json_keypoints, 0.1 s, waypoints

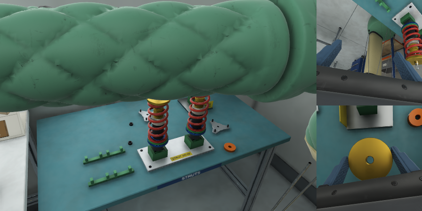R 891 -130 108, -12 48 -87, 97 26 0, 87. L 546 640 385, -44 -25 -86, 50 -87 0, 110. Camera -136 605 744, 79 -27 -55, -31 -95 2
{"right": {"points": [906.0, -187.5, 212.7, 839.4, -143.6, 108.2, 943.3, -116.2, 108.8]}, "left": {"points": [598.0, 670.0, 488.3, 578.1, 583.5, 384.7, 512.9, 695.9, 384.8]}}

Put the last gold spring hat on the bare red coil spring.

{"right": {"points": [864.2, -166.7, 252.6, 801.9, -121.0, 148.7, 896.1, -95.9, 148.9]}, "left": {"points": [598.1, 669.9, 488.3, 579.2, 583.8, 384.0, 513.4, 695.9, 384.4]}}
